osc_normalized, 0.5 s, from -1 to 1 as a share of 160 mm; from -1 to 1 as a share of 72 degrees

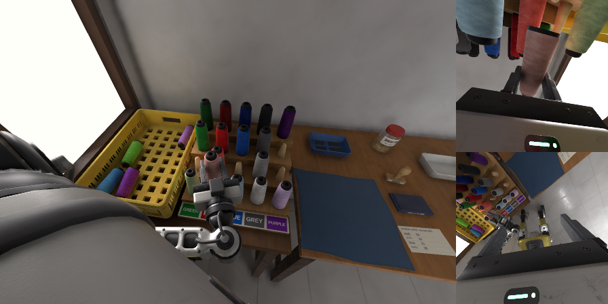R 396 -73 571, 0 0 -100, 0 -100 0, 110. L 334 252 197, 70 71 1, -71 70 0, 41. Base. Head 34 48. Camera 105 44 585, 56 37 -74, 56 -83 0

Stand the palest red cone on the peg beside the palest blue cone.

[0.000, 0.000, 0.000, 0.000, 0.000, 0.000, -1.00, 0.005, -0.004, -0.090, 0.000, 0.000, 0.000, 0.42, 0.000, 0.000, 0.000, 0.000, 0.000]
